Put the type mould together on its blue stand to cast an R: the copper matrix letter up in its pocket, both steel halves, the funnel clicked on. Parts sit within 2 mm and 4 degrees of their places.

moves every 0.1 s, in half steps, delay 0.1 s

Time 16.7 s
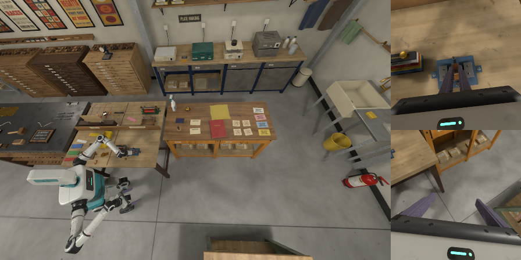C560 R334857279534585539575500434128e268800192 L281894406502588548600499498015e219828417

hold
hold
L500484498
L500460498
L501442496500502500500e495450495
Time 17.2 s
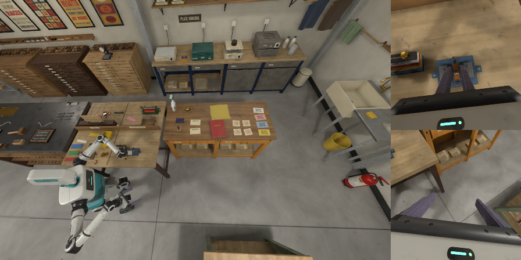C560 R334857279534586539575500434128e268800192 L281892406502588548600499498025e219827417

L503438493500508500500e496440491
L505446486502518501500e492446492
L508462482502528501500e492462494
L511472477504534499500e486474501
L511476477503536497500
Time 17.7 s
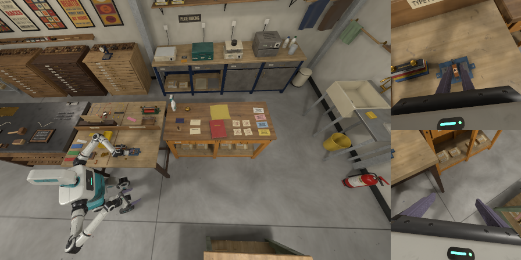C560 R334857279534586539575500434128e268799192 L282878403509587549598500481025e217815416

L511476477501538498500
L511474475502538500500
L513474474504538499500
L513474474503538497500
L511476475501538498500
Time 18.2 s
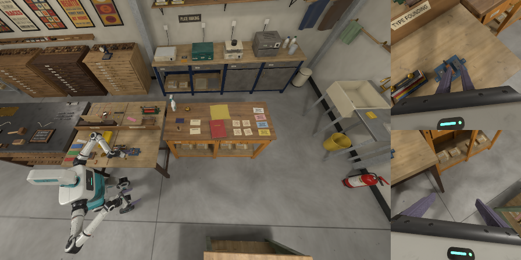C560 R334857279534586539575500434128e268800192 L285871396528585545585499447025e213811417

L511476475501538498500
L512474473503538497500
L512474473503538497500
L510476471501538498500
L508476473501538498500
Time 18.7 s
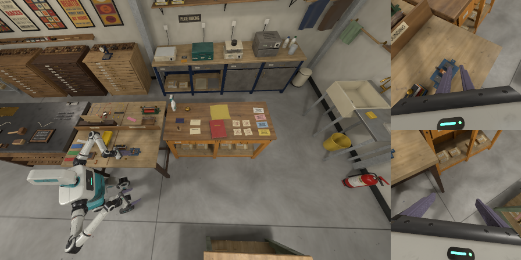C560 R334857279534586539575500434128e268800192 L288864388545583533561499420025e207811420

L510474473503536497500
L510476471501536498500
L508480473501532498500
L504484483501524498500
L502490491500514498500
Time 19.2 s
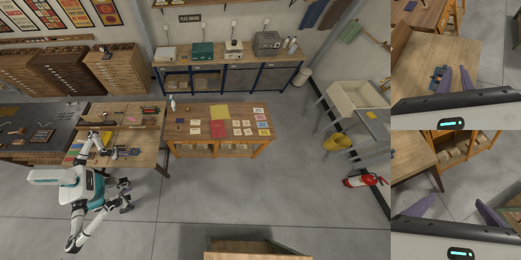C560 R334857279534586539575500434128e268800192 L291858381555581519532500405025e202811423

L501496496
hold
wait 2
B500500497
B500500489
B500500477
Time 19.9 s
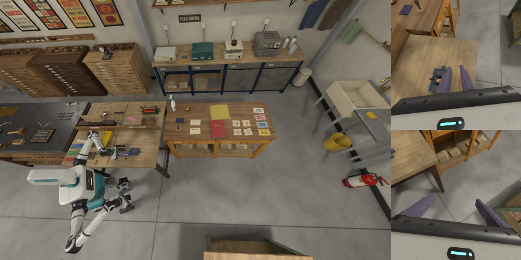C560 R334857279534586539575500434128e267799191 L291857380557581516528500404025e201812423

R500500498 L501500498 B500500464
R499500496 B500500453
L501500498 B501500444
B501500436
B501500430
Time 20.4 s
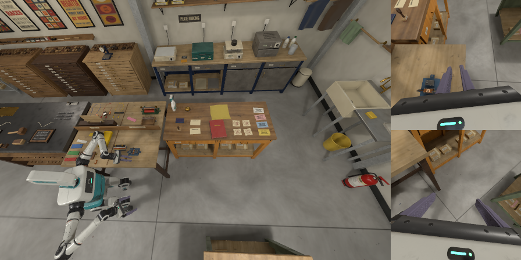C560 R330857257540586533564500423128e251800180 L303857364558581508513500401025e221812419

R500500498 L500500498500502500500 B500500426
B500500425
B501500425
B501500427
B501500431
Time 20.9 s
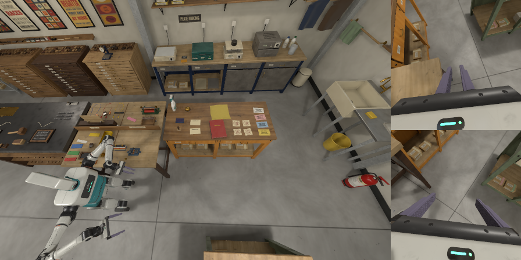C560 R315857219547585521541500409128e217800167 L318857329558581491484500401025e255812405

B501500437
B501500445
L500500502 B500500455
R500500502 B500500466
R500500502 B500500478
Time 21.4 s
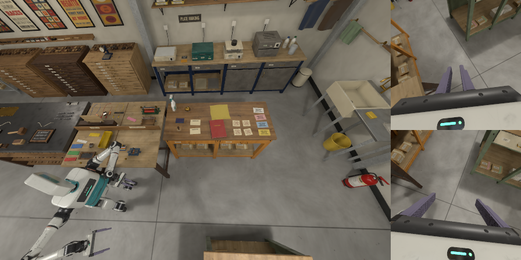C560 R295857192551585510519500402128e188800164 L323857298554581478463500407025e278812387

R502500501 L500500502 B500500490
R502500501 L501500504500498500500 B502500499
B506500502
B511500503
R502502500 B516500504
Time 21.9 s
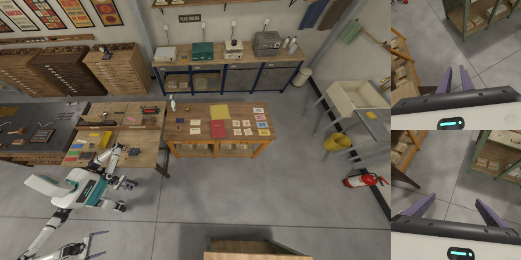C560 R292857188551585508515500401128e184800164 L324857293554581476460500408025e283812384

B521500506
B526500507
B530500508
B534500509
B539500510
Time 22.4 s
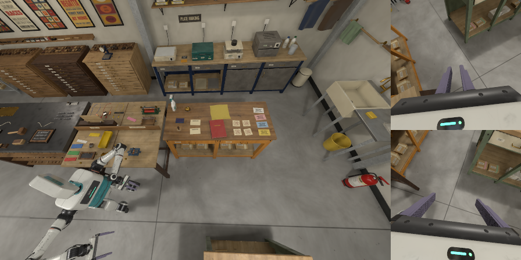C560 R306857187551585509517500401128e199800160 L336857293554581478462500408025e293812382

B543501511
B547501513
B550501514
B554500515
B557500515
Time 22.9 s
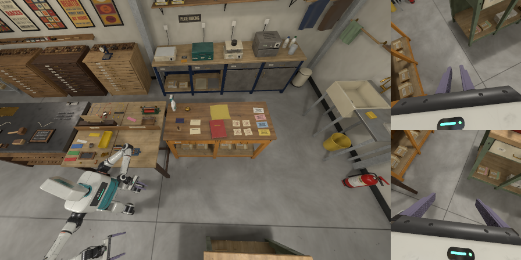C560 R334857186551586511522500402128e229799155 L359857294555581480466500406025e312812381

B560501516
B563501517
B566501518
B568501518
B569502518
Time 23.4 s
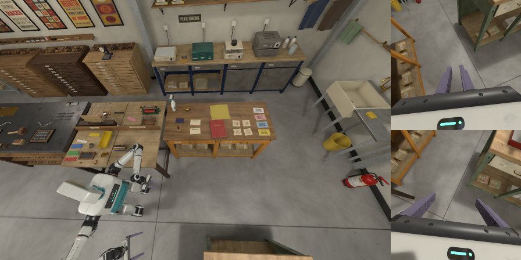C560 R374857187550586515528500404128e271799149 L391857296556581484472500404025e339812380

B571502519
B572501520
R502500501 B573501520
B574501520
L500500502 B574501520
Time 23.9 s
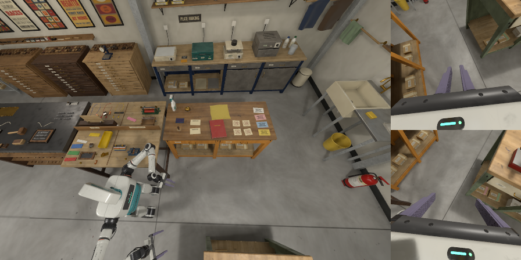C560 R420857192548586518535500406128e319799146 L429857301557581488479500402025e370812381

B574501520
B573502519
B573502519
B572501519
B570501519
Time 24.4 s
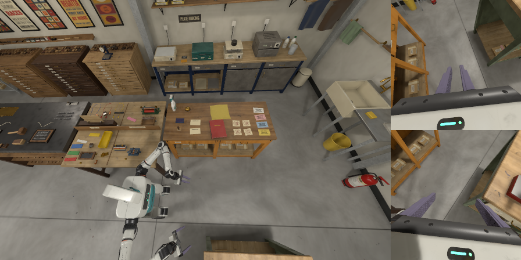C560 R466857200547586522542500409128e370799147 L467857310558581492487500401025e403812385

R500502498 L500500498 B568501519
R498500499 B566501518
B564501517
B562501516
B559501516
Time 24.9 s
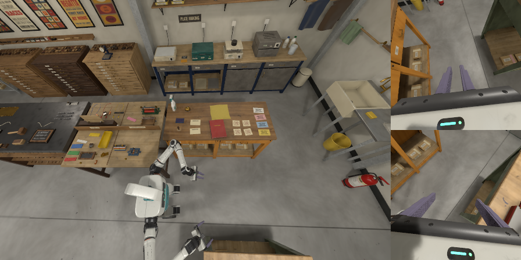C560 R508857210545586525548500412128e416800150 L502857320558581496494500400025e432812391

B555501515
B552501514
B549501513
B545500512
B540500511
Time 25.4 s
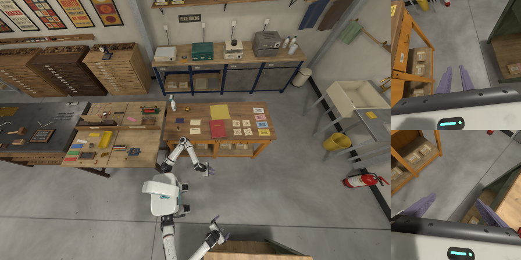C560 R542857221544586528553500415128e453799156 L529857330559581500499500400025e455812397

B536500510
B532500509
B527500507
B523500506
B518500505
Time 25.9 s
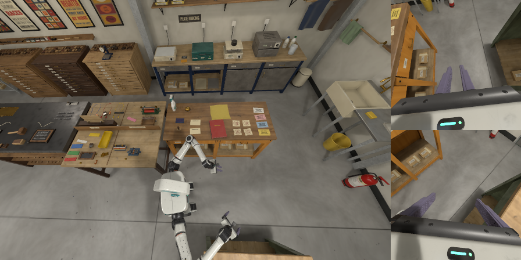C560 R563857228543586529556500417128e476799161 L546857337558581502503500400025e470812401

B513500504
B508501502
B504500501
B504500500
B510500500
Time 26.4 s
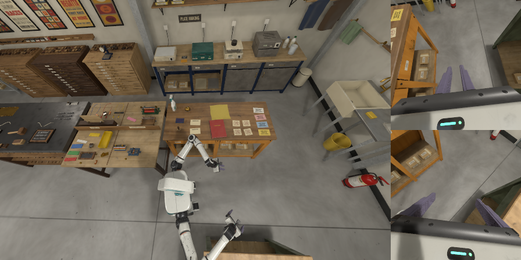C560 R570857231542586530557500418128e484800162 L552857340558581502504500400025e475812403

B518500500
B526500500
B533500499
B540500499
B546500500
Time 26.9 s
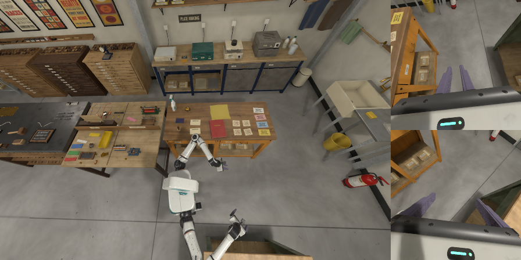C560 R580857233543585530557500418128e495800164 L562857342559581502504500400025e486812405

B552500500
B557500499
B561500499
B564500499
B567500499
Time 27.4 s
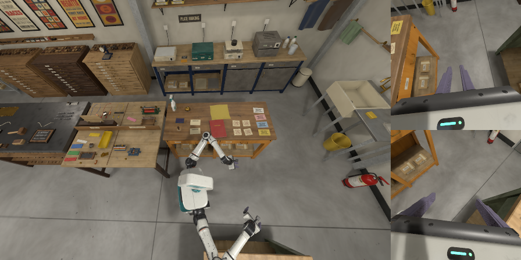C560 R606857237543585530557500418128e523800169 L588857346559581502504500400025e515812410

B569500499
B570500500
B570500500
B569500499
B568500499
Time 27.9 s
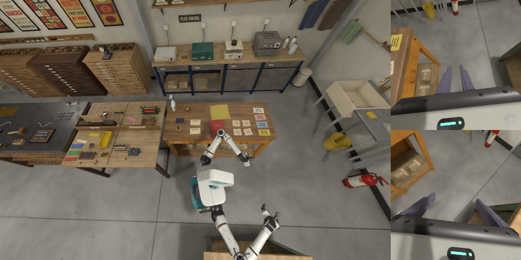C560 R647857244543586529557500418128e560800176 L629857353558581502504500400025e553812416

L500500500 B566500499
B562500499
B558500499
B553500500
B548500500
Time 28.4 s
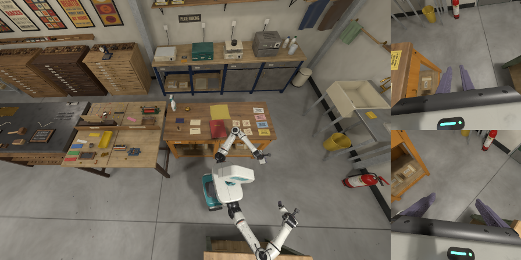C560 R681857249543586529556500417128e595800181 L665857358558581502503500400025e588812422

B542500499
B536500499
B529500500
B522500500
B514500500
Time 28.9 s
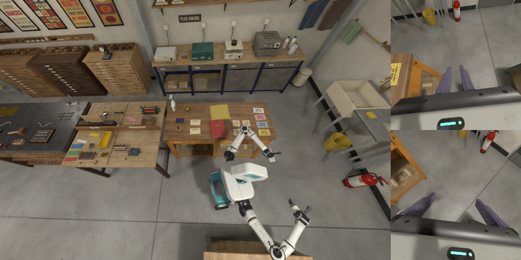C560 R703857253543586529556500417128e617800185 L687857362558581502503500400025e610812426

hold
R498498500
hold
hold
hold
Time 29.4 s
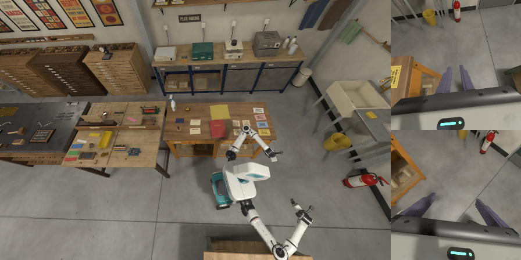C560 R706857254543586529556500417128e620799186 L689857362559581502503500400025e614812426

hold
hold
B501500500
B506500500
B514500500
B522500501
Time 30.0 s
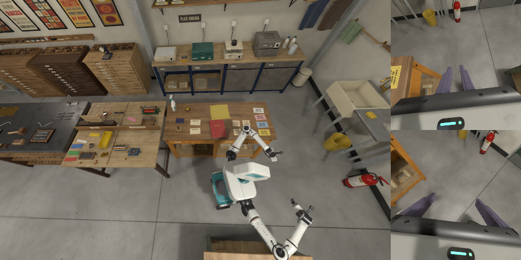C560 R707857254543585529556500417128e621799186 L690857362559581502503500400025e615812426

B530500501
B537500501
B544500501
B550500501
B556500502
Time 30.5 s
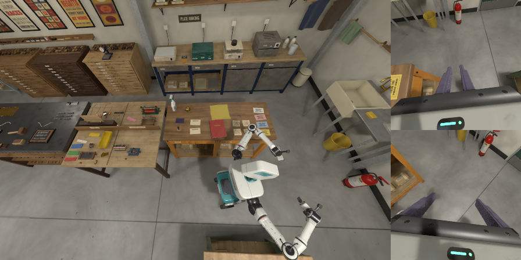C560 R725857257543585529556500417128e639799189 L707857366559581502504500400025e631812429

B560500502
B564500502
B567500502
B569500502
B569500502
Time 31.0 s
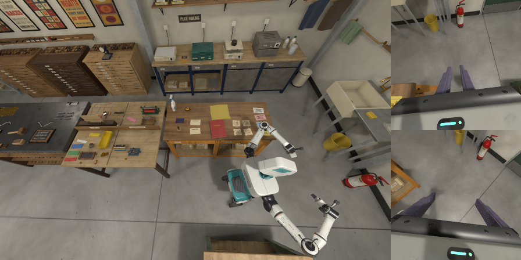C560 R758857264543585530557500418128e673799195 L741857372559581502504500400025e664812435

B569500502
B569500502
B567500501
B564501501
B561501502
